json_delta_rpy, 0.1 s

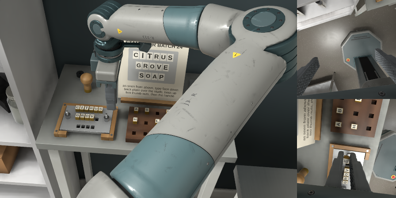R 571 -156 984, 0 0 -100, -99 -13 0, 14. L 331 161 1233, 0 0 -100, 0 -100 0, 128. Camera 6 -332 1611, 69 9 -72, 19 -98 6

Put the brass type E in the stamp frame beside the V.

{"right": {"position": {"x": -2.6, "y": 6.2, "z": -6.7}, "grip": 0.06}, "left": {"position": {"x": 0.0, "y": 0.4, "z": -0.1}}}
